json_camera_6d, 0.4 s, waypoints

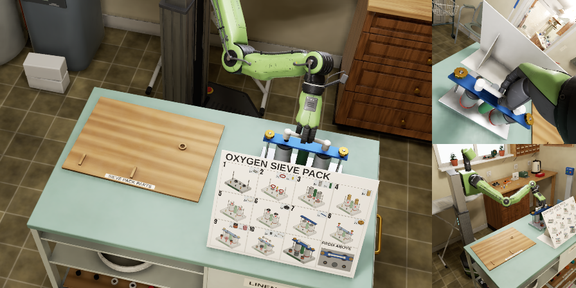R 270 -21 1747, -7 66 75, -22 73 -65, 7, tips 15 34 124, 23 57 125, 5 56 125, -10 43 56. Base. Camera 1500, 4 -63 -78
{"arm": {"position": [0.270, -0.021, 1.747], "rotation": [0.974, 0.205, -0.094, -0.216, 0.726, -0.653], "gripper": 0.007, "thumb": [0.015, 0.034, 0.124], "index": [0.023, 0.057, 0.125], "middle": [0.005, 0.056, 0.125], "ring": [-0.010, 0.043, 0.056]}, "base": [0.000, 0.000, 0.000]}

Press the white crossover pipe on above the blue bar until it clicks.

{"arm": {"position": [0.269, -0.020, 1.749], "rotation": [0.974, 0.208, -0.093, -0.218, 0.728, -0.650], "gripper": 0.000, "thumb": [0.015, 0.051, 0.119], "index": [0.022, 0.050, 0.122], "middle": [0.005, 0.048, 0.121], "ring": [-0.010, 0.043, 0.056]}, "base": [0.000, 0.000, 0.000]}
